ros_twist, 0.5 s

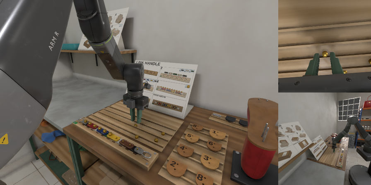R 583 -100 42, 0 0 -100, -45 -89 0, 25. Base. Camera 42 -203 381, 93 15 -35, 15 -99 -1

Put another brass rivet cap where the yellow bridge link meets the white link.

twist: {linear: {x: -0.001, y: -0.001, z: -0.034}, angular: {x: 0.00, y: 0.00, z: 0.00}}
gripper: {position: 0.008}
cmd_vel: {linear: {x: 0.000, y: 0.000}, angular: {z: 0.000}}
